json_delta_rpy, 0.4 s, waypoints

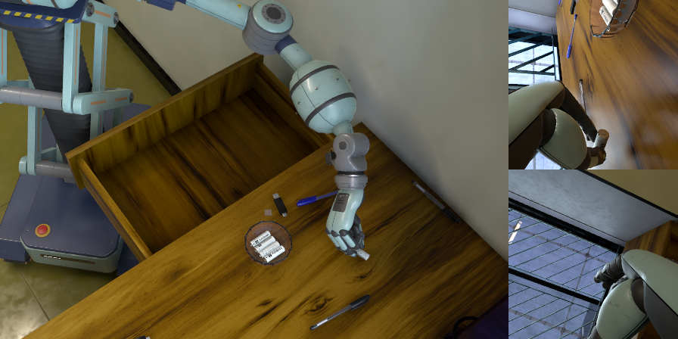R 441 -83 1128, 10 98 17, 99 -8 -14, 96, tips 15 -12 123, 21 106 124, 4 106 125, -13 107 122. L 481 814 836, 36 57 -74, -84 53 1, 1, tips 15 -35 124, 16 -58 125, 6 -44 70, -10 -40 61. Camera 1054 609 1986, -54 -2 -84, -13 99 5

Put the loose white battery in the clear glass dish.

{"right": {"position": {"x": -0.3, "y": -0.4, "z": 0.1}, "rotation": {"roll": 0.0, "pitch": -0.1, "yaw": 0.0}}, "left": {"position": {"x": -2.1, "y": -45.4, "z": 45.5}, "rotation": {"roll": -1.6, "pitch": 1.3, "yaw": -13.4}, "grip": 0.00, "thumb": {"thumb_x": 1.9, "thumb_y": -15.8, "thumb_z": -5.6}, "index": {"index_x": 2.2, "index_y": 15.0, "index_z": -5.9}, "middle": {"middle_x": 0.0, "middle_y": 0.0, "middle_z": -3.4}, "ring": {"ring_x": 0.0, "ring_y": -0.5, "ring_z": -3.2}}}
